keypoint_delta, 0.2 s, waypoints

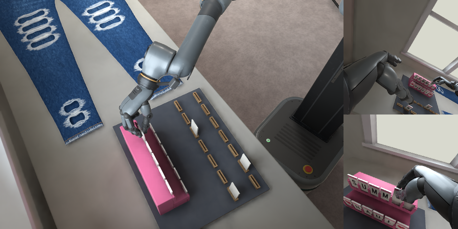R -119 760 393, 11 90 -42, -88 -11 -46, 0, tips 17 37 123, 24 53 124, 6 52 124, -13 42 57. L 392 548 210, -78 47 42, 48 0 88, 96, tips 17 13 122, 29 -106 124, 6 -107 125, -18 -107 121. Camera 946, -3 86 51, 100 4 0

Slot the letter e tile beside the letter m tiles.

R500519500500500500500500500t500503499i500499499m500499499r500501500 L500500500
